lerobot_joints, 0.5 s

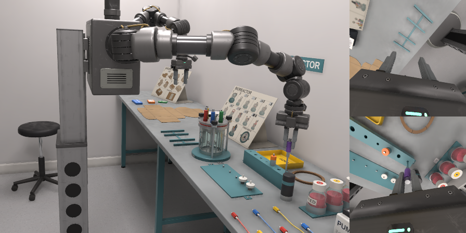R joints 96 26 -128 50 -65 26 73, 655 -401 176, 0 0 -100, 71 -71 0, 17. L joints 122 43 -121 121 -72 16 97, 455 306 308, 0 0 -100, -92 -39 0, 60. Torso joints 805. Base. Camera -116 -1385 552, 30 92 -24, 95 -30 5
{"right_j1.pos": 96.2, "right_j2.pos": 26.5, "right_j3.pos": -128.0, "right_j4.pos": 50.5, "right_j5.pos": -64.8, "right_j6.pos": 26.1, "right_j7.pos": 72.9, "right_grip.pos": 15, "left_j1.pos": 122.0, "left_j2.pos": 43.2, "left_j3.pos": -120.6, "left_j4.pos": 121.3, "left_j5.pos": -71.7, "left_j6.pos": 15.6, "left_j7.pos": 97.3, "left_grip.pos": 54, "t1.pos": 805.2, "forward.pos": 0.0, "left.pos": 0.0, "turn_left.pos": 0.0}

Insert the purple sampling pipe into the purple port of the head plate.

{"right_j1.pos": 99.3, "right_j2.pos": 27.0, "right_j3.pos": -127.6, "right_j4.pos": 52.1, "right_j5.pos": -67.5, "right_j6.pos": 26.5, "right_j7.pos": 72.6, "right_grip.pos": 8, "left_j1.pos": 122.0, "left_j2.pos": 43.4, "left_j3.pos": -120.6, "left_j4.pos": 121.4, "left_j5.pos": -71.7, "left_j6.pos": 15.5, "left_j7.pos": 97.3, "left_grip.pos": 54, "t1.pos": 805.2, "forward.pos": 0.1, "left.pos": 0.0, "turn_left.pos": 0.0}
